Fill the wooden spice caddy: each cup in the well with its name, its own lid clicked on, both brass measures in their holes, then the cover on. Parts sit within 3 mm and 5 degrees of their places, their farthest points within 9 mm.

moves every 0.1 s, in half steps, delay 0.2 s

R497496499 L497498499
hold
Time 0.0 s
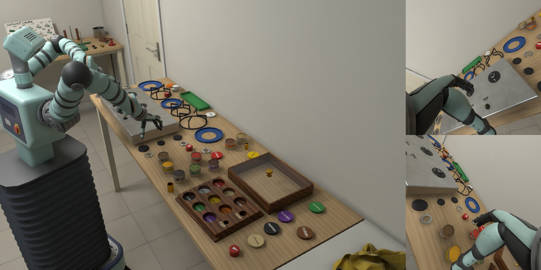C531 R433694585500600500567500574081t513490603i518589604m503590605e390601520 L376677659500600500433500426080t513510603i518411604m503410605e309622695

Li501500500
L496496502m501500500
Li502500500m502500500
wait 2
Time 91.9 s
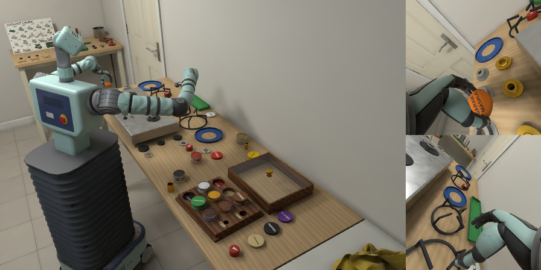C531 R473713713499600500497500600070t512498604i520580605m506581605e462681619 L328722805500600500452500412051t513494605i520429605m505429605e264686733

R591514513501530497500
R575538510501528497500
R557562507499522498500
R532568504499512498500
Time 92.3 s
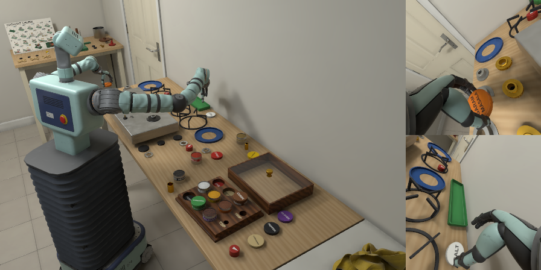C531 R495718717499600500523500597070t512498604i520580605m506581605e459680629 L328722805500600500452500412051t513494605i520429605m505429605e264686733

R512562502
R501540497
R498518496
hold
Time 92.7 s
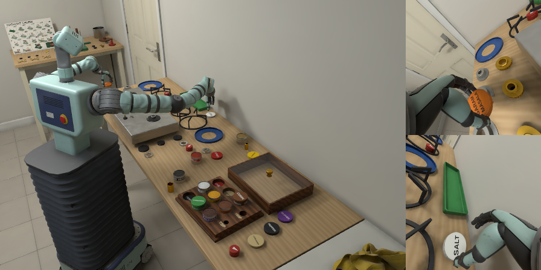C531 R500730718500600499528501596070t512498604i520580605m506581605e456684633 L328722805500600500452500412051t513494605i520429605m505429605e264686733

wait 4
R498496496
hold
hold
R500510496
R500522496
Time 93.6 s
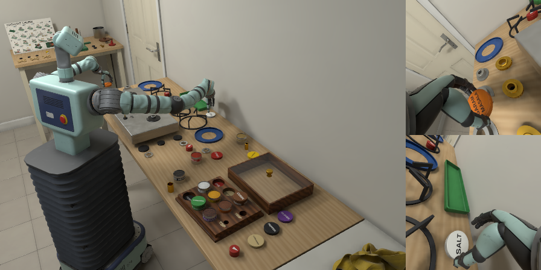C531 R500732718500600499528500596070t512498604i520580605m506581605e456685633 L328722805500600500452500412051t513494605i520429605m505429605e264686733

R498532496
R499536498t500503500i500498500m500497500
R498530496t500508500i500492500m500491500
R497520497t500512500i500489500m500488500
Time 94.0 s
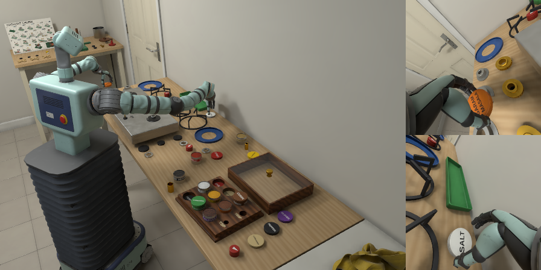C531 R500737718500600499528500596070t512498604i520580605m506581605e455687635 L328722805500600500452500412051t513494605i520429605m505429605e264686733

R497508497t500512500i500489500m500488500
Rt500501500i500501500m500499500
R498498496t501508500i500499500m500498500
Rt501516499i500496500m499495499
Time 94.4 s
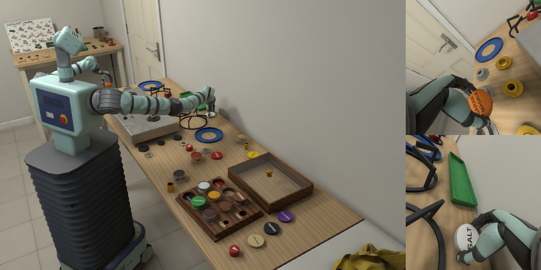C531 R500742718500600499528500596053t512506605i520572606m506571605e453689636 L328722805500600500452500412051t513494605i520429605m505429605e264686733

Rt501520499i500492500m499492499
R497494497m500491499
R497482497t501519497i499489499m500489498
R498468496m500488498
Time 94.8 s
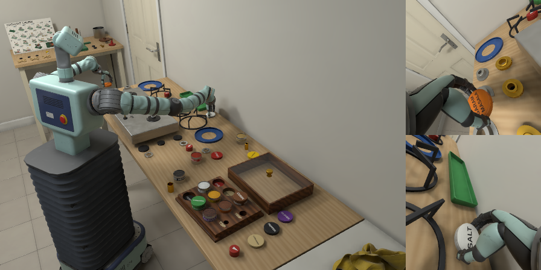C531 R501742718500600499528500596052t513508605i520573606m505572605e453689636 L328722805500600500452500412051t513494605i520429605m505429605e264686733

R498446496
R497430497
R498422496
R498420496
